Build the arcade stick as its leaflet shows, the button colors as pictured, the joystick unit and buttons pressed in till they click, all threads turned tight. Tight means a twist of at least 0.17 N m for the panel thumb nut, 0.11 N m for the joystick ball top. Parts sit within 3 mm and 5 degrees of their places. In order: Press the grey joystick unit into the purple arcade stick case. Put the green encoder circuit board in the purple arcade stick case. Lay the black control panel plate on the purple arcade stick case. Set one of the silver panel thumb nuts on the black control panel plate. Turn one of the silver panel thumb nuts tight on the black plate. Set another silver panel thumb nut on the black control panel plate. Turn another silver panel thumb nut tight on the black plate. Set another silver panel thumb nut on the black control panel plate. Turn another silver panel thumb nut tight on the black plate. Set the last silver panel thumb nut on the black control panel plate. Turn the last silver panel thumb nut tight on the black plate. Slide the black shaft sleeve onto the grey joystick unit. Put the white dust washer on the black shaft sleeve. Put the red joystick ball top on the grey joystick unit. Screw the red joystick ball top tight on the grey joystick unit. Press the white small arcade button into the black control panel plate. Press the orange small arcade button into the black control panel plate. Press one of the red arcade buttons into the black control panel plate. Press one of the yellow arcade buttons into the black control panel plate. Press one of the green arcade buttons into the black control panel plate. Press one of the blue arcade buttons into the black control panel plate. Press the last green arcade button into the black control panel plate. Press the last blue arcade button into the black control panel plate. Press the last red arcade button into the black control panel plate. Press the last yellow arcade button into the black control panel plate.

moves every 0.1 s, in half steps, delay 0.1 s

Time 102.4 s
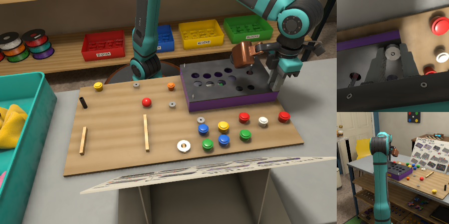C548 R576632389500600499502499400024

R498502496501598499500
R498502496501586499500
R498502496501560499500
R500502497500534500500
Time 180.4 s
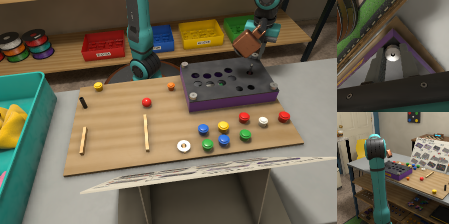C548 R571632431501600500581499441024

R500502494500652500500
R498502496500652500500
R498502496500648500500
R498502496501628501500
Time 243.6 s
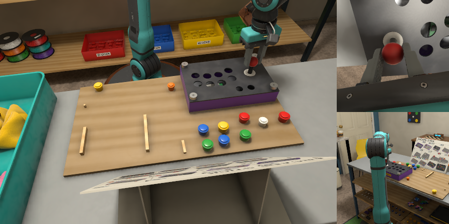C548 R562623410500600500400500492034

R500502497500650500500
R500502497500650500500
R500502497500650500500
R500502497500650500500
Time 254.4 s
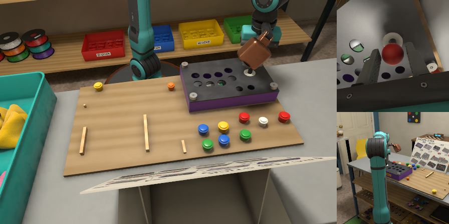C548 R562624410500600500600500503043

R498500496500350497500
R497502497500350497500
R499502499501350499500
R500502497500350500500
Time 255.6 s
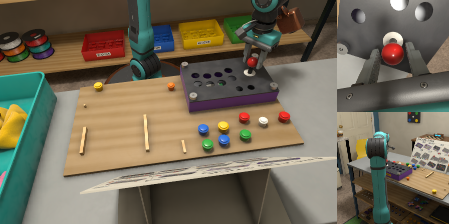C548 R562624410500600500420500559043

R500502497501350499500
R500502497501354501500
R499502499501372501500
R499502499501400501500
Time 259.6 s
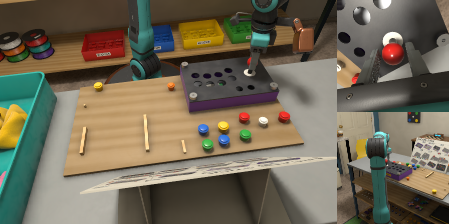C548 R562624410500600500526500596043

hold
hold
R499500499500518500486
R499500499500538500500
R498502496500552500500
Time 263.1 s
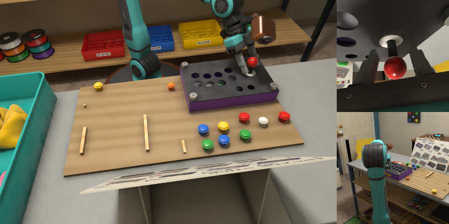C548 R562629410540576449578501563050

R496508499468506473500
R499506501475504480500
R500504503485502486500
R500502500
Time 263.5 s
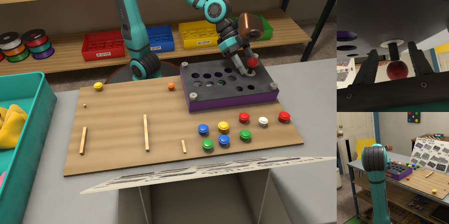C548 R562630410547563438579500561050

hold
hold
hold
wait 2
R498500496500500500460
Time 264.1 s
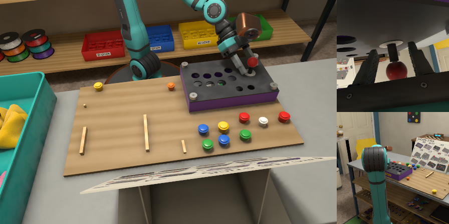C548 R562630410548561437579500561050

R498500496500500500460
R498502496500500500460
R497502497500500500477
hold
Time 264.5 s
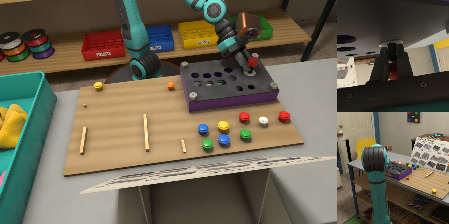C548 R562630410548560437579500561013

hold
hold
R500502497
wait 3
R498500496
R497498497
R497494497
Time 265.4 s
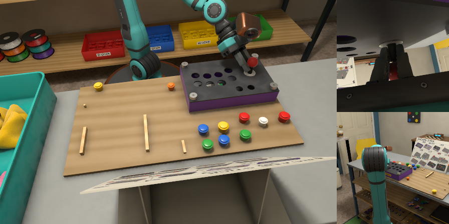C548 R562630410548560437579500561013

R497492497499500499500
hold
hold
R499496499
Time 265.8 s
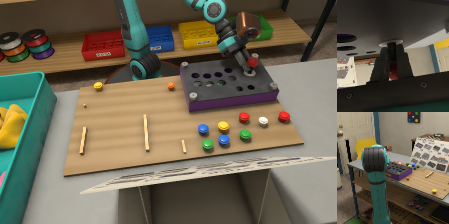C548 R562629410548560437579500561013

hold
hold
hold
R499498499500498500500
R499500499
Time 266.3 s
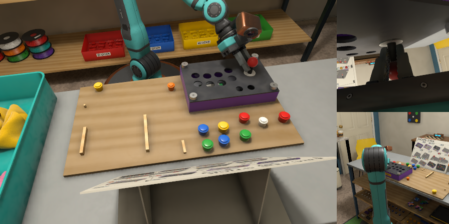C548 R562629410548560436580500561013

hold
R498502496500500500513
R498504496
hold
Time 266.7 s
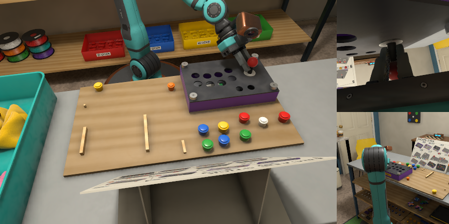C548 R562629410548560437579500561023

hold
R497502497500500500529
hold
hold
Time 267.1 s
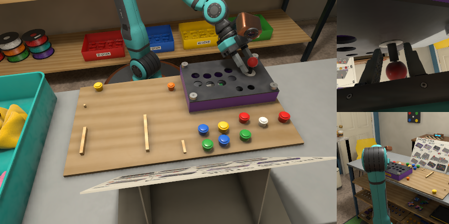C548 R562630410548560437579500561055

hold
R498500496501500501500
R497498497507500504500
R496494499513500509500
R494490500523500516500
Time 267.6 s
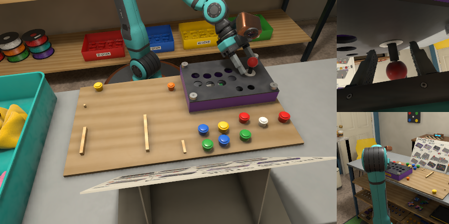C548 R562629410548561437579501561055

R494484503531500523500
R496480504535500527500
R495478506538498530500
R496476504539498528500
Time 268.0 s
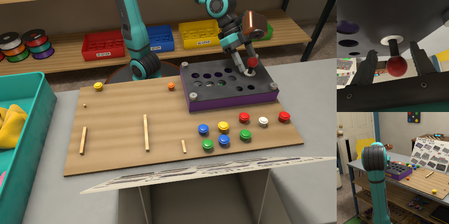C548 R561627411539576448580500560055

R497476503539498528500
R500474500539500528500
R501474499540500531500
R501472496540500531500
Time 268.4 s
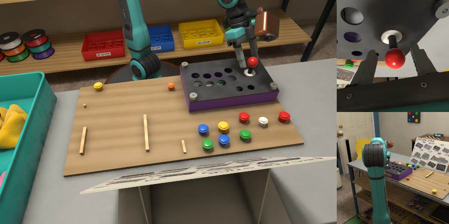C548 R561623412527590466579500561055

R501472493538500530500
R504472490538500530500
R505472488538500530500
R505476488534500525500
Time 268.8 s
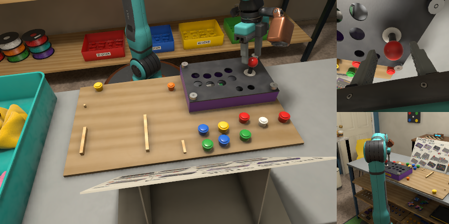C548 R561618411511598485579500561055

R504480490526500522500
hold
hold
hold
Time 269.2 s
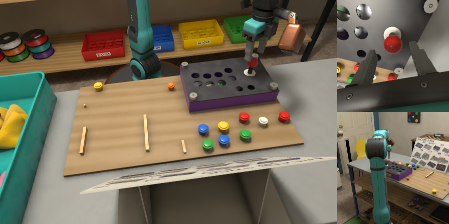C548 R562615410501600499579500561055

hold
hold
R501490487503506500470
R500480476503512500500
R501484449500520500500
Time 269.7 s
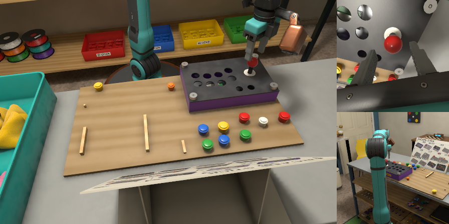C548 R562614410500600500580500560039

R500496426500526500500
R501518398500530500500
R502538380500532500500
R504554368500532500500
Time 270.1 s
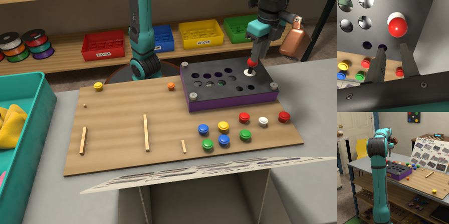C548 R562613400500600500586500550025

R503566364500532500500
R503574367500532500500
R502578374499532501500
R500576391499532501500
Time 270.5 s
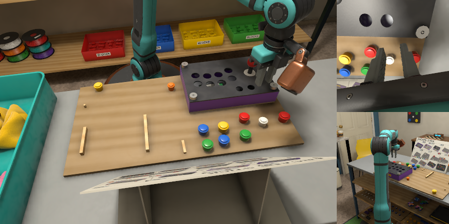C548 R563623378500600501595499532025

R500572411499532501500
R499560436500528500500
R501548457499522499500
R500532476
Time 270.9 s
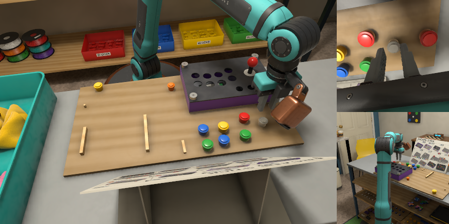C548 R563634364500600501599500516025

R498518487
hold
hold
hold
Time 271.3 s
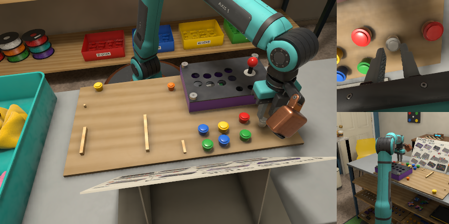C548 R563637362500600500599500512025

hold
R501514499
R501524499
R501530499
R499530499
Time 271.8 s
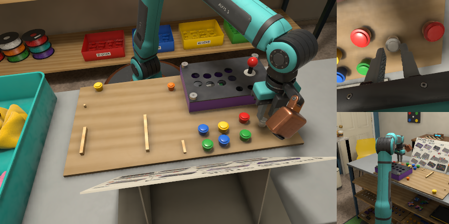C548 R563639362500600500599500512025

R499522499
hold
hold
hold
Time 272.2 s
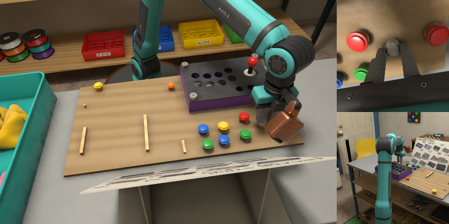C548 R563642362500600500599500512025

hold
R500502497500500500482
hold
hold
hold
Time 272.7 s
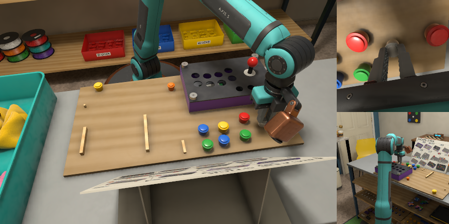C548 R563642362500600500599500512017

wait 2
R499486499
R499470501
R498446511
R495428526
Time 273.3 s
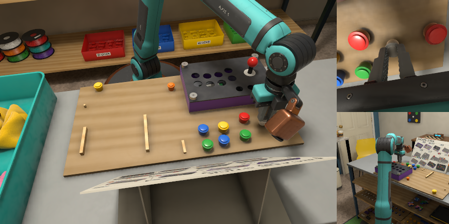C548 R563638363500600500599500512017

R491416551
R486412577
R483422598501500501500
R482440608
